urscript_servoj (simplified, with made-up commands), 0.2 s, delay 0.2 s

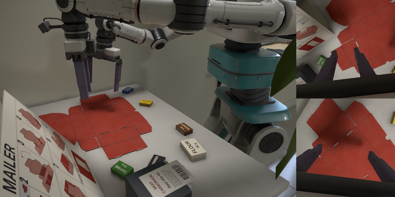R joints 64 7 -44 65 -140 105 -23, 604 -99 924, 15 0 -99, -86 50 -12, 128. L joints 94 11 -87 40 -90 96 -152, 630 157 1001, 0 0 -100, 0 -100 0, 46. Torso joints 383. Base. Camera 508 769 1256, -11 -90 -43, -99 13 -2
right: servoj([1.1110, 0.1189, -0.7648, 1.1390, -2.4459, 1.8307, -0.4068])
right: rq_move(0)
left: servoj([1.6454, 0.1947, -1.5220, 0.6906, -1.5752, 1.6681, -2.6443])
left: rq_move(163)
set_torso([0.383])
set_base([0.000, 0.000, 0.0000])

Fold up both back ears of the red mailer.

right: servoj([1.1085, 0.1223, -0.7639, 1.1484, -2.4458, 1.8329, -0.4040])
left: servoj([1.6458, 0.1974, -1.5219, 0.6971, -1.5749, 1.6698, -2.6404])
set_base([0.037, 0.003, 0.1690])
